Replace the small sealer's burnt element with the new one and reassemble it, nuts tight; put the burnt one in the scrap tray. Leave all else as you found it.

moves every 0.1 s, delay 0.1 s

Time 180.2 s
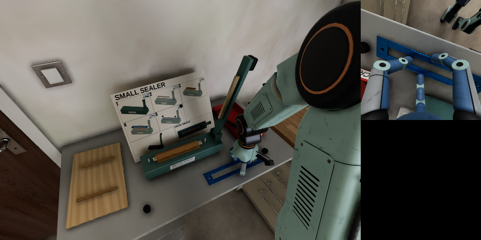C545 R562655342515599503404515479046t500472645i530515646m471515646e545520294

R501499500499500503500t500503499i489496497m510496497
R500499500500500503500m511496497
R500499500500500503500i489497497
R501498500499500503500
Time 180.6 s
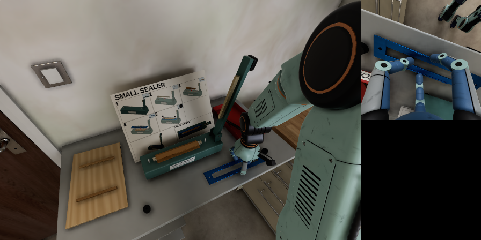C545 R562655342511599503403511479043t500476644i529513646m471513646e546520294

R501498500499500503500m511498497
hold
R500499500499500502500
R500498500499500503500
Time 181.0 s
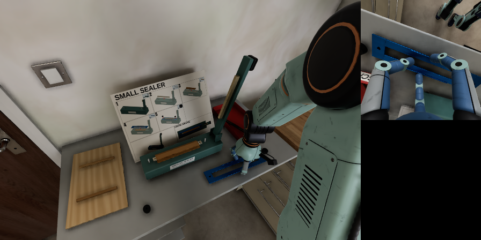C545 R562654342507600502403507478043t500476644i529513646m471512646e547520294

R501499500499500503500
R501499501499500503500
R501498501500500503500
R501498500500500503500
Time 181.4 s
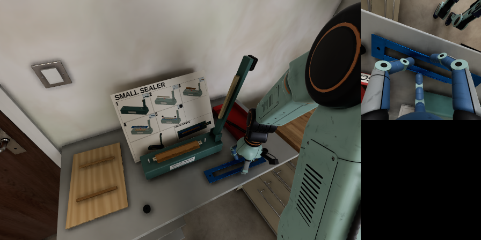C545 R562654342503600500402503478043t500476644i529513646m471512646e548520294

R501497499499500503500
R500492500
R500488500
R500486500
